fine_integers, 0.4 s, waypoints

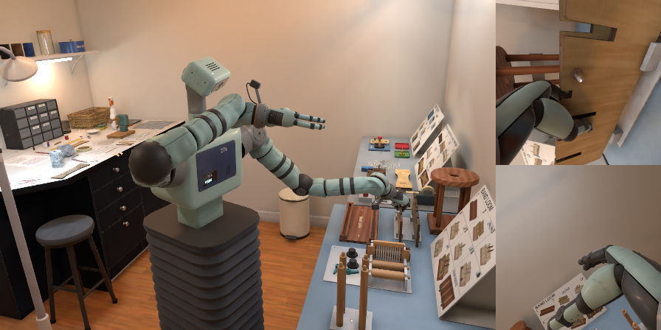R 421 15 582, 31 92 -22, 94 -34 -7, 81, tips 13 -10 103, 18 89 104, 3 90 105. L 485 640 80, -21 61 -77, -94 -34 -1, 2, tips 13 -30 104, 21 -45 106, 5 -45 105. Base. Camera 948 -880 818, -61 73 -33, 78 62 -6
42146,1501,58250,-16649,-11026,-12566,8060,1260,-1032,10331,1784,8897,10428,338,8962,10529,48496,64041,7990,-21521,15088,7769,205,1315,-3002,10401,2091,-4468,10615,547,-4466,10480,0,0,0

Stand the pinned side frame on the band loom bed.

42112,1431,58251,-16642,-11020,-12572,8060,1258,-1031,10331,1784,8896,10429,337,8961,10529,48450,63947,11267,-21536,15067,7791,0,2123,-7420,7071,1189,-1764,9007,297,-2373,9022,-2,-2,-3
